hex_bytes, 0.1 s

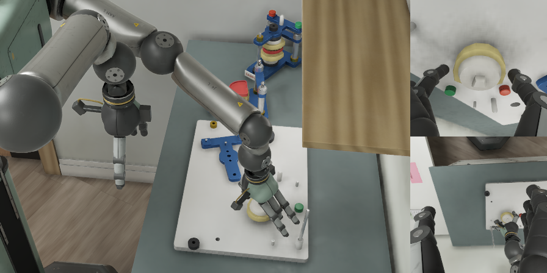R -163 844 820, 0 100 0, 9 0 100, 126, tips 0 -75 145, 23 74 147, 0 74 147, -23 74 147. L 147 1173 948, 15 98 14, -68 0 74, 87, tips 0 54 145, 23 -102 129, 0 -51 147, -23 -98 133. Base. Camera 1223, 0 70 72, 100 0 0

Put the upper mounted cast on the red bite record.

8008008008008008000008008008008008008008008008008008008008008008008008008004D2800800800800800800800800800800800800800800800
